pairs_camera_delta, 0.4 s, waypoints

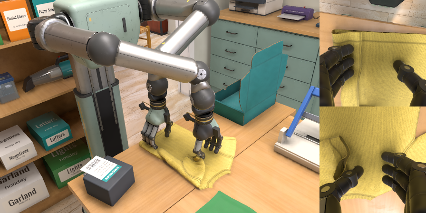R 169 160 1003, 15 80 58, 70 -50 51, 30, tips 0 -25 145, 23 23 146, 0 23 147, -23 23 146. L -3 125 1096, 3 87 50, 72 -36 59, 65, tips 0 44 145, 23 -39 146, 0 -39 147, -23 -39 146. Base. Camera 706, -7 -85 -52

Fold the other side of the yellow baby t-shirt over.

R: position x=+0 y=+0 z=+0 grip=-1 thumb thumb_x=+0 thumb_y=+0 thumb_z=+0 index index_x=+0 index_y=+0 index_z=+0 middle middle_x=+0 middle_y=+0 middle_z=+0 ring ring_x=+0 ring_y=+0 ring_z=+0 | L: position x=-2 y=-22 z=-14 grip=+8 thumb thumb_x=+0 thumb_y=+2 thumb_z=+0 index index_x=+0 index_y=-5 index_z=+0 middle middle_x=+0 middle_y=-5 middle_z=+0 ring ring_x=+0 ring_y=-5 ring_z=+0 | base forward=+0 left=+0 turn_left=+0.0
